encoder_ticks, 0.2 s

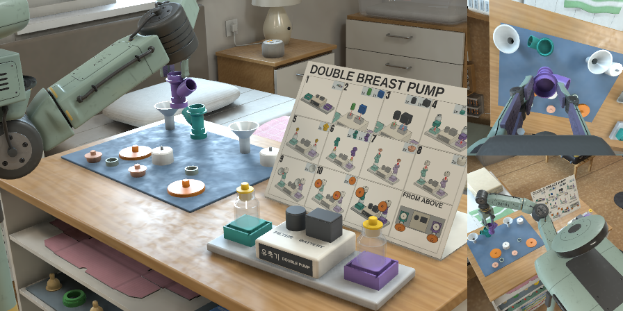R joints 20 113 -84 72 110 -102 43, 776 188 206, 1 1 -100, 21 -98 0, 41. Torso joints 618. Base. Camera -325 -1173 634, 64 68 -35, 71 -70 -5
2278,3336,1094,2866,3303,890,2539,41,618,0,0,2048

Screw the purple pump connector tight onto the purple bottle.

2383,3340,1126,2951,3323,887,2437,31,618,0,0,2048
